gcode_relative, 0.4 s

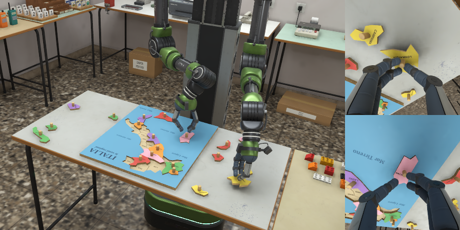R 369 27 62, 6 9 -99, -38 92 6, 16, tips 0 -17 145, 12 16 147, -12 16 147. L 565 292 44, 1 -12 -99, 90 43 -5, 3, tips 0 11 145, 12 -12 147, -12 -7 146. Base. Camera 1589 337 828, -83 -25 -49, -33 94 6

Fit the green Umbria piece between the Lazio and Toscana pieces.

T1 G91 G1 X-7.6 Y-78.3 Z7.9 A-4.0 B1.0 C8.7 S16.1
T2 G91 G1 X6.4 Y-51.0 Z25.1 A0.1 B0.5 C8.1 S0.0
